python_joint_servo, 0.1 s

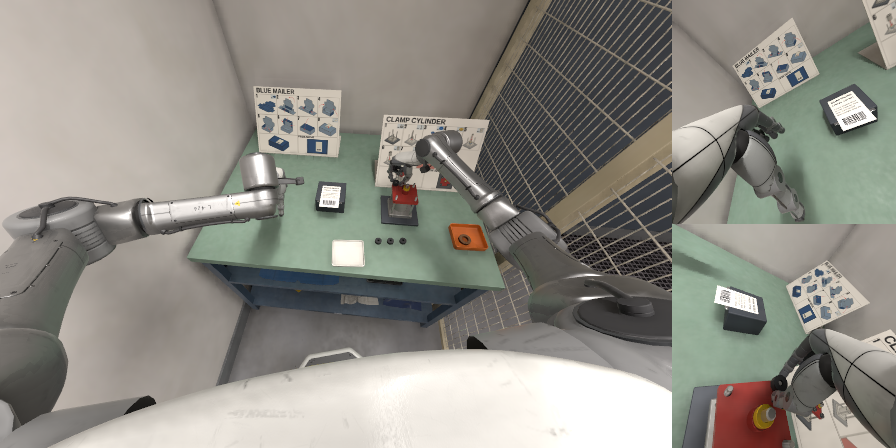R joints 35 41 -24 79 63 -64 -22, 727 -346 139, -1 -1 -100, 77 64 -1, 11, tips 15 31 134, 17 69 135, 7 47 79, -11 43 71. L joints 59 42 -77 112 28 -79 88, 644 81 208, 0 0 -100, -100 0 0, 104, tips 9 10 133, 25 -112 135, 6 -113 135, -11 -113 131. Torso joints 867. Base. Camera 130 -12 756, 57 -9 -82, -16 -99 0
right.servo_j([0.606, 0.716, -0.416, 1.371, 1.098, -1.110, -0.389])
right.gripper.move(0.011)
right.move_thumb(0.015, 0.031, 0.134)
right.move_index(0.017, 0.069, 0.135)
right.move_middle(0.007, 0.047, 0.079)
right.move_ring(-0.011, 0.043, 0.071)
left.servo_j([1.028, 0.726, -1.337, 1.948, 0.497, -1.380, 1.534])
left.gripper.move(0.104)
left.move_thumb(0.009, 0.010, 0.133)
left.move_index(0.025, -0.112, 0.135)
left.move_middle(0.006, -0.113, 0.135)
left.move_ring(-0.011, -0.113, 0.131)
torso.move(0.867)
base.move(0.000, 0.000, 0.000)

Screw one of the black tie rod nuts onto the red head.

right.servo_j([0.517, 0.640, -0.382, 1.496, 0.671, -1.112, 0.174])
right.gripper.move(0.000)
right.move_thumb(0.016, 0.044, 0.130)
right.move_index(0.018, 0.058, 0.132)
right.move_middle(0.007, 0.047, 0.076)
right.move_ring(-0.011, 0.043, 0.068)
left.servo_j([1.028, 0.726, -1.336, 1.949, 0.497, -1.379, 1.534])
